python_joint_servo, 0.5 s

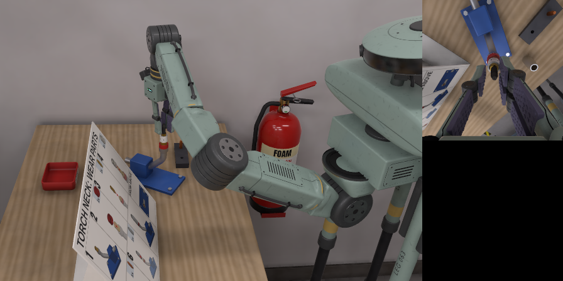R joints -1 114 69 84 -113 -112 156, 571 -357 195, -1 0 -100, -93 -37 0, 19. Torso joints 578. Base. Camera 904 709 863, -35 -77 -54, -93 38 6
arm.servo_j([-0.014, 1.985, 1.198, 1.460, -1.979, -1.957, 2.721])
arm.gripper.move(0.019)
torso.move(0.578)
base.move(0.000, 0.000, 0.000)

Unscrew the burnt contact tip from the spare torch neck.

arm.servo_j([-0.016, 1.985, 1.203, 1.467, -1.981, -1.950, 2.720])
arm.gripper.move(0.007)
